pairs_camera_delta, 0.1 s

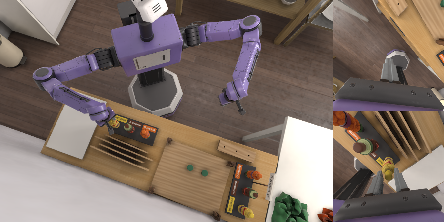R -295 51 1127, 0 23 97, -77 62 -15, 32. L 291 -40 1084, 0 23 97, -96 28 -6, 0. Base. Camera 1303, 0 -23 -97

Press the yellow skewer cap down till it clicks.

R: position x=+0 y=-2 z=-6 rotation rx=+0.0 ry=+0.0 rz=+0.0 | L: position x=+0 y=+0 z=+0 | base forward=+0 left=+0 turn_left=+0.0
